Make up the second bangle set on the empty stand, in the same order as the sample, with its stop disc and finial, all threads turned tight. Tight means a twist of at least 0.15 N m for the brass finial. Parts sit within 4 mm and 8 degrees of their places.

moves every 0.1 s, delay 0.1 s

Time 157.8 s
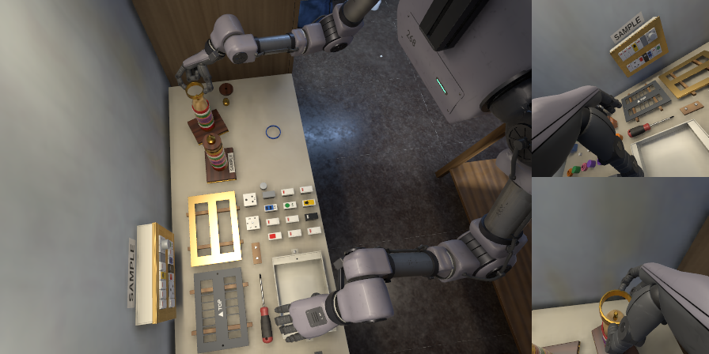C569 R441707407487587452405504532035t515512615i524580615m505545563r488543556l472540551e551677436 L520702244500600500595500530096t515512623i526395624m505394625r484394622l460398603e619674272

hold
R501510500497500500500
R501520500495500500500
R501524501495500501500
R501522500496500501500
R501521500
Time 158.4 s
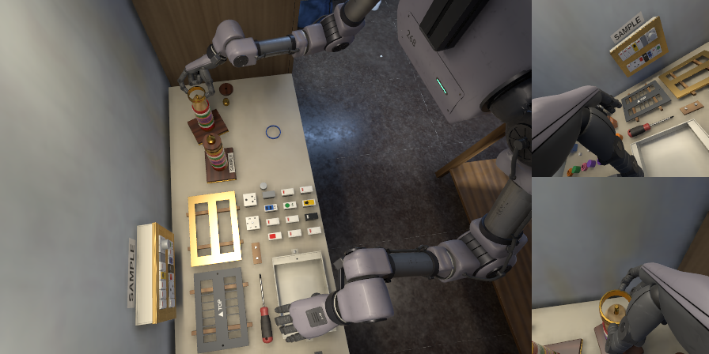C569 R441713407487584447405506532035t515512615i524580615m505545563r488543556l472540551e553677436 L520702244500600500595500530096t515512623i526395624m505394625r484394622l460398603e619674272

R500518500
R499516500
R500514500
R500508500
hold
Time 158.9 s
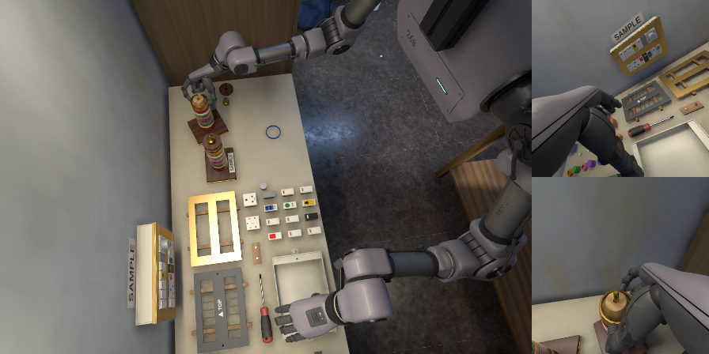C569 R442723407487583445405506532035t515512615i524580615m505545563r488543556l472540551e553678434 L520702244500600500595500530096t515512623i526395624m505394625r484394622l460398603e619674272

hold
hold
R500499500t501505500i500496500
R500497500t499500500i500499500
R500495501t500500501i500500501
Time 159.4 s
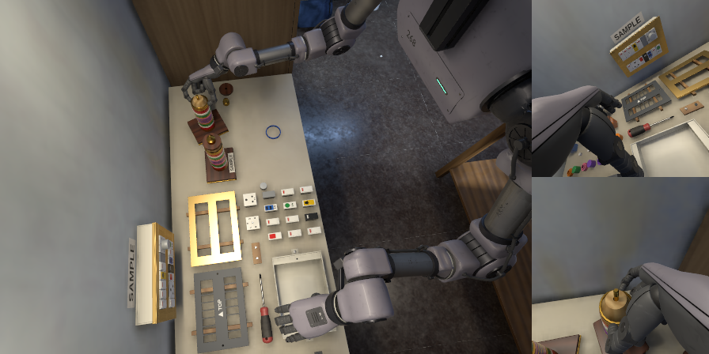C569 R442723407487583445405506532036t515512615i524580615m505545563r488543556l472540551e553678434 L520702244500600500595500530096t515512623i526395624m505394625r484394622l460398603e619674272

R501495504t500499502i500501502
R503495512t501499502i500501502
R506495521t500499502i500501502
R508497529500503500500t500495507i500505507m500499503r500499503l500499502
R510501532500506499500t500496506i500505507m500499506r500499505l500499504
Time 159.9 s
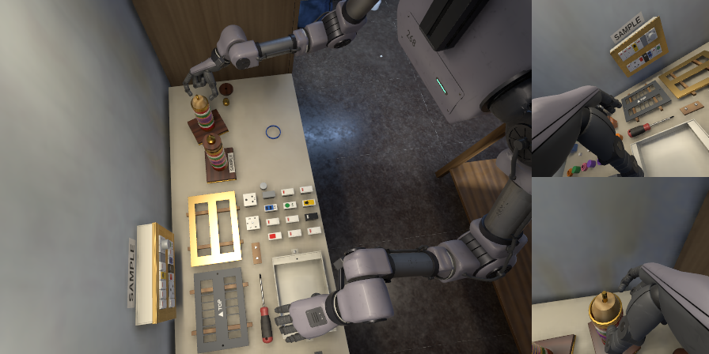C569 R443721414486583446406506532039t515509618i524583619m505545563r488542556l472540551e554676439 L520702244500600500595500530096t515512623i526395624m505394625r484394622l460398603e619674272

R511509527500511499500i500504504m500500506r500499505l500499504
R510517522501516499500t501499501m500500506r500499505l500499505
R511523519502518499500m500500505r500499505l500499504
R511523519502518499500m500499504l500499503
R511524521502519498500l500500502
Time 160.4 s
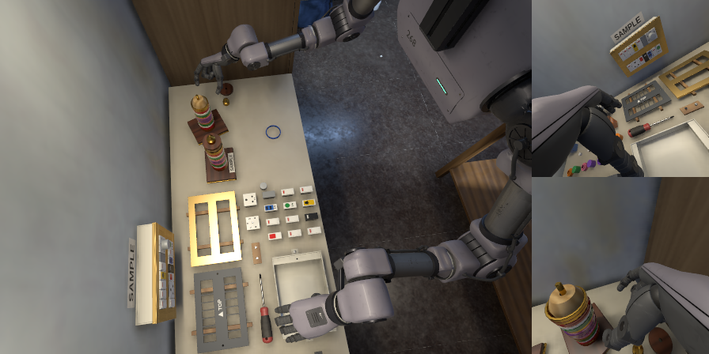C569 R448728427475584452417507555046t515505624i524588624m505544572r489540565l473538558e561675445 L520702244500600500595500530096t515512623i526395624m505394625r484394622l460398603e619674272

R511524521502518498500l500500501
R512526522502518499500m500500501
R512526522502518499500
R512526522502519498500
R511526522502518499500
